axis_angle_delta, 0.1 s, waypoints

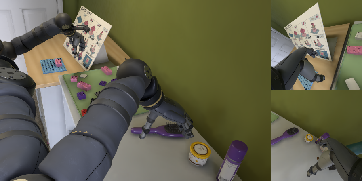R 370 -449 1051, 0 0 -100, 88 -48 0, 96, tips 15 -12 123, 21 106 124, 4 106 125, -13 107 122, -28 104 102. L 581 296 944, 0 0 -100, -83 -55 0, 74, tips 15 -2 124, 24 -91 125, 6 -91 126, -10 -40 66, -22 -39 60. Base. Camera -37 -701 1492, 62 56 -56, 71 -70 9

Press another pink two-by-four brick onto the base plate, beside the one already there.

right position: 0.1 0.0 0.0; rotation: 0.99 0.12 0.07 0.1
left position: 2.0 -4.2 0.4; rotation: 0.00 0.00 1.00 12.5; gripper: 7.4; thumb: 0.0 0.0 0.0; index: 0.0 0.0 0.0; middle: 0.0 0.0 0.0; ring: 0.0 -0.1 -0.1; little: 0.0 0.0 0.0
base: 0.0 0.0 0.0
